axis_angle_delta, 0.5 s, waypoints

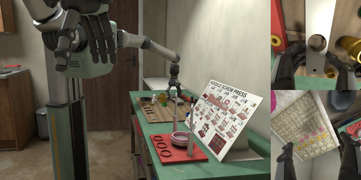R 376 -543 441, 0 0 -100, 0 100 0, 126, tips 0 -75 145, 23 74 147, 0 74 147, -23 74 147. L 364 735 49, 0 0 -100, -85 -53 0, 53, tips 0 36 144, 23 -34 147, 0 -34 147, -23 -34 146. Base. Camera 599 -893 469, -32 92 -22, 94 33 -1

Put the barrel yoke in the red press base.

right position: -0.1 -0.1 0.0; rotation: 0.63 -0.77 -0.02 0.1
left position: 6.1 -16.9 9.2; rotation: -0.02 0.01 -1.00 30.4; gripper: 3.8; thumb: 0.0 -3.0 -0.9; index: 0.0 1.8 -0.4; middle: 0.0 1.8 -0.3; ring: 0.0 1.7 -0.3
base: 0.0 0.0 0.0
